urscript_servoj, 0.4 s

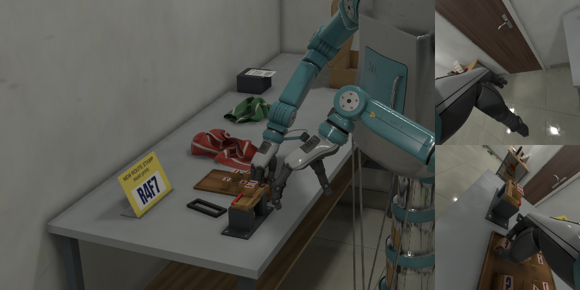R joints -6 59 -39 102 28 -22 19, 312 -314 29, 0 0 -100, 89 46 0, 9, tips 15 30 124, 16 63 125, 7 44 71. L joints 33 50 -36 127 33 -88 50, 438 243 287, 0 0 -100, -100 0 0, 96, tips 15 12 123, 21 -106 124, 4 -106 125. Torso joints 441. Base. Camera 998 1490 984, -27 -88 -39, -95 31 -5
servoj([-0.1118, 1.0327, -0.6731, 1.7832, 0.4897, -0.3830, 0.3370]) # right
rq_move(231) # right
set_thumb([0.015, 0.030, 0.124]) # right
set_index([0.016, 0.063, 0.125]) # right
set_middle([0.007, 0.044, 0.071]) # right
servoj([0.5805, 0.8739, -0.6333, 2.2243, 0.5823, -1.5302, 0.8763]) # left
rq_move(0) # left
set_thumb([0.015, 0.012, 0.123]) # left
set_index([0.021, -0.106, 0.124]) # left
set_middle([0.004, -0.106, 0.125]) # left
set_torso([0.441])
set_base([0.000, 0.000, 0.0000])

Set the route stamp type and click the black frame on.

servoj([-0.1147, 1.0371, -0.6693, 1.7911, 0.4895, -0.3867, 0.3404]) # right
rq_move(255) # right
set_thumb([0.016, 0.042, 0.120]) # right
set_index([0.017, 0.051, 0.121]) # right
set_middle([0.007, 0.044, 0.065]) # right
